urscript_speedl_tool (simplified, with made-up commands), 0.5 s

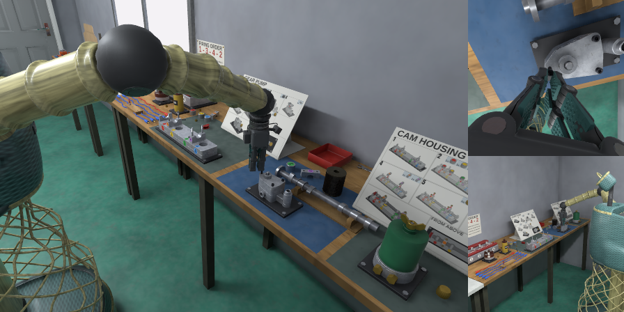R 92 531 871, 1 100 1, 13 1 -99, 8. Base. Camera 641, 1 49 87, 100 -2 0

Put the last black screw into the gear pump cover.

speedl(in_tool([-0.001, 0.000, 0.008, 0.00, 0.00, 0.00]), a=5)
rq_move(255)
set_base([0.000, 0.000, 0.000])
